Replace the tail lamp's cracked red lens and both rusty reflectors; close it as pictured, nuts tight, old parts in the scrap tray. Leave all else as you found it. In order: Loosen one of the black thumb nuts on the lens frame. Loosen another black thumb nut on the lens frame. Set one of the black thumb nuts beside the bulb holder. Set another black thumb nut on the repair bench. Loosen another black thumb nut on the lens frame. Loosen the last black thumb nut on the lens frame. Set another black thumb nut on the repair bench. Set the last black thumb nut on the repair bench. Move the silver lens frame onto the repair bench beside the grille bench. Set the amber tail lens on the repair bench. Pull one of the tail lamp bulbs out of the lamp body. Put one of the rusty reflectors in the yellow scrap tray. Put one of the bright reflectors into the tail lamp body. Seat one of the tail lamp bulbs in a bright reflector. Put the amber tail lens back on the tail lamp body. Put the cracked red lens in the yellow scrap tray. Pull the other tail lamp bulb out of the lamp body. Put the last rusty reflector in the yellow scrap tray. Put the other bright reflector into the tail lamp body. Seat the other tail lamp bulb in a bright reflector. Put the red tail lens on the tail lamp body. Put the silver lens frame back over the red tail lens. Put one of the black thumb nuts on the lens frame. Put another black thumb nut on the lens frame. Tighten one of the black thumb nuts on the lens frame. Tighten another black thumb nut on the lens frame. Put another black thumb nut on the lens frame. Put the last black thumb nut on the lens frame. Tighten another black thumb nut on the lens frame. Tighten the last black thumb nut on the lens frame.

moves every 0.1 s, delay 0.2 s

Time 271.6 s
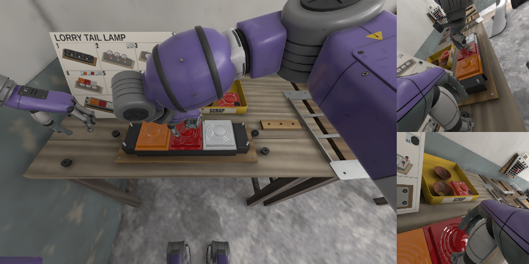C555 R490596322501600499577500563046t515516624i524576625m506577625r490542558e540525308 L415585313500600500407500463037t515480625i524427625m506427625r490460566e375532236 E500554

R500500500500500500500t500505500i500501500r500499504
Rt501513500i500495500m500496500r500499501
R500499500t501519498i500490500m500491499r500500497
R500498500t501521497i500488499m500489498r500500497
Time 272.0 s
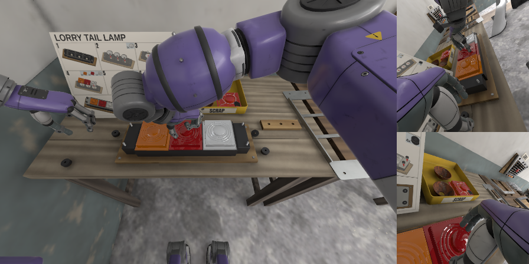C555 R490596322501600499577500563058t515510624i523584625m506583625r490541565e540525308 L415585313500600500407500463037t515480625i524427625m506427625r490460566e375532236 E500554

R500497500t499493501i501501501m500501501r500500502e499492499
R503490501t499486502i501505501e499480497
R508481501500501500500t499484501m500506501e506477497
R521481503500502501500t500494500m500502500e522483499
